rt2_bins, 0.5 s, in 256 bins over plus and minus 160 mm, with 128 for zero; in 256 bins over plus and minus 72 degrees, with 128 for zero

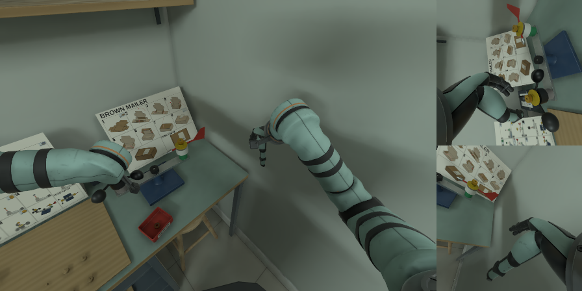R 452 -215 302, -1 0 -100, 100 -2 -1, 81, tips 13 -10 103, 18 89 104, 3 90 105. L 494 217 269, 17 58 -79, -96 28 0, 40, tips 13 -13 104, 20 -66 105, 5 -66 105. Base. Camera 101 -17 684, 71 -15 -68, -20 -98 1

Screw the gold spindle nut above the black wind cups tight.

1 128 128 128 128 128 128 0 128 128 128 128 128 128 128 128 128 128 128 128 128 128 128 128 128 128 128 128 128 128 128 128 128 128 128 128
